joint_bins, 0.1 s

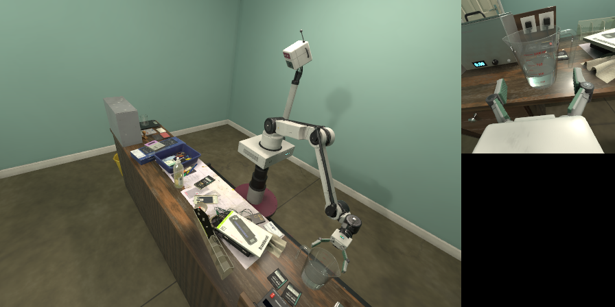R joints 18 74 139 -77 72 -94, 797 -484 79, 2 -98 -21, -100 -2 0, 126. Torso joints 310. Base. Camera 833 -1198 902, -61 58 -53, 63 77 10

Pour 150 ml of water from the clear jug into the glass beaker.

132 131 125 128 124 127 255 128 128 128 128
